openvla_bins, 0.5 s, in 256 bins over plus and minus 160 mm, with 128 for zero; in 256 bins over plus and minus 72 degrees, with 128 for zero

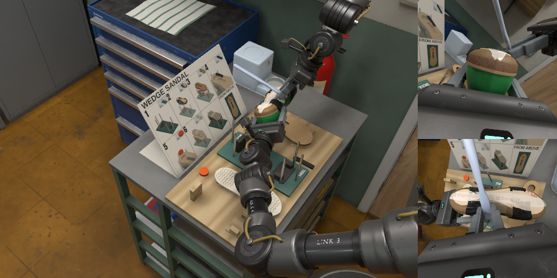R 226 -142 1198, -45 59 67, 25 -64 73, 17. L 197 -82 1225, 32 -69 65, 85 -10 -52, 74. Base. Camera 1096, 0 -67 -74

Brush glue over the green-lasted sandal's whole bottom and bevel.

106 140 86 131 133 118 0 127 123 121 113 122 134 151 128 128 128
